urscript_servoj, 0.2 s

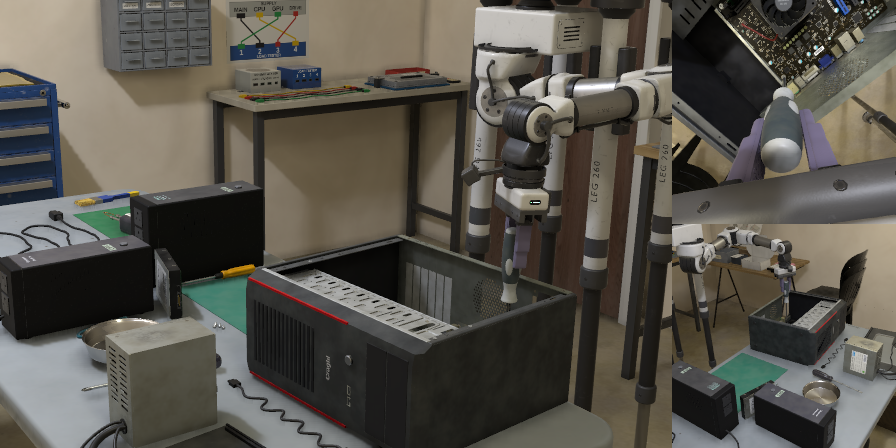R joints -98 100 91 111 81 84 18, 589 309 230, 3 -2 -100, -51 -86 0, 31. Torso joints 675. Base. Camera 1837 1256 731, -64 -71 -28, -75 67 1
servoj([-1.7148, 1.7397, 1.5893, 1.9385, 1.4096, 1.4591, 0.3142])
rq_move(183)
set_torso([0.675])
set_base([0.000, 0.000, 0.0000])

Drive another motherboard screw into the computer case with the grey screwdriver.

servoj([-1.7014, 1.7113, 1.5817, 1.9193, 1.4289, 1.4921, 0.8833])
rq_move(205)
